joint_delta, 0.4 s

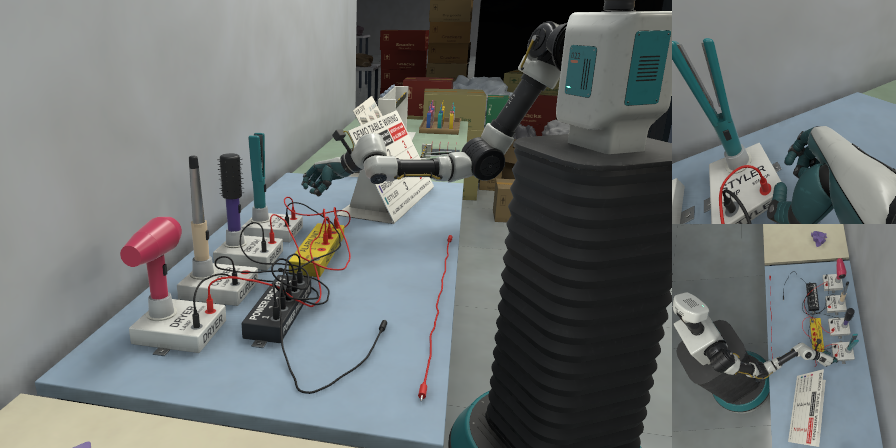R joints 19 13 75 -27 -51 101, 601 -410 909, 65 8 -75, 21 -98 7, 14, tips 18 26 106, 17 67 107, 6 44 74, -10 40 66, -21 38 59. Torso joints 415. Base. Camera 994 1087 1379, -29 -90 -34, -95 30 0

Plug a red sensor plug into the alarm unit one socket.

R532457633534274325501t500499500i500500500m500500499r500501500l500501501 B500500500
